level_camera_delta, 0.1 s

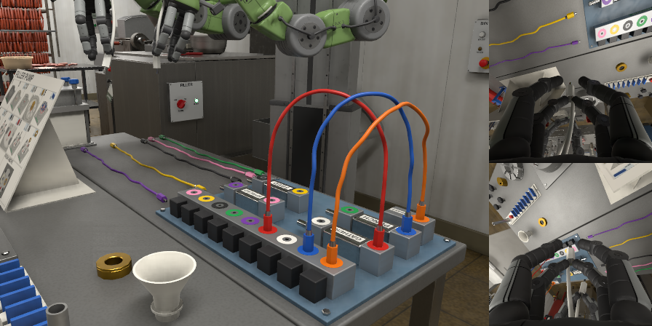R -291 26 873, 15 94 -31, -14 33 93, 22, tips 18 -19 147, 18 19 147, -18 10 146, -18 -9 146. L -165 31 917, -32 94 -12, 37 0 -93, 23, tips 18 19 147, 18 -19 147, -18 -10 147, -18 9 146. Base. Camera 355, 0 29 96, 100 0 0

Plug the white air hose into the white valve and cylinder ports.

R501499501500500500499t500500500i500500500m500448450r500551450 L501499501500500500501t500500501i500500501m500554447r500447448 B515542569
